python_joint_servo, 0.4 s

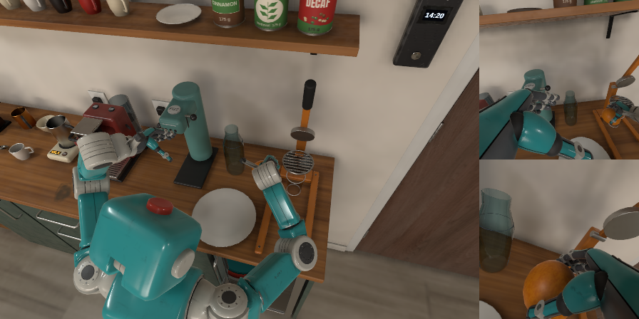R joints 70 36 -38 98 43 -86 67, 461 -125 1066, 23 41 -88, 93 -36 8, 54, tips 10 -4 82, 14 58 83, 2 61 83, -8 60 80, -18 53 72. L joints 112 33 -36 108 77 -108 103, 315 60 1278, 25 -69 -68, -95 -32 -2, 63, tips 10 8 81, 14 -69 82, 3 -70 83, -8 -70 80, -19 -69 68. Torso joints 370. Camera -54 -240 1749, 60 22 -77, 27 -96 -6
right.servo_j([1.225, 0.622, -0.665, 1.703, 0.757, -1.499, 1.169])
right.gripper.move(0.054)
right.move_thumb(0.010, -0.004, 0.082)
right.move_index(0.014, 0.058, 0.083)
right.move_middle(0.002, 0.061, 0.083)
right.move_ring(-0.008, 0.060, 0.080)
right.move_little(-0.018, 0.053, 0.072)
left.servo_j([1.953, 0.575, -0.627, 1.877, 1.351, -1.887, 1.797])
left.gripper.move(0.063)
left.move_thumb(0.010, 0.008, 0.081)
left.move_index(0.014, -0.069, 0.082)
left.move_middle(0.003, -0.070, 0.083)
left.move_ring(-0.008, -0.070, 0.080)
left.move_little(-0.019, -0.069, 0.068)
torso.move(0.370)

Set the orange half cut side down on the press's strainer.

right.servo_j([1.265, 0.692, -0.608, 1.502, 0.775, -1.441, 1.051])
right.gripper.move(0.039)
right.move_thumb(0.009, 0.023, 0.082)
right.move_index(0.013, 0.042, 0.081)
right.move_middle(0.003, 0.051, 0.082)
right.move_ring(-0.008, 0.056, 0.081)
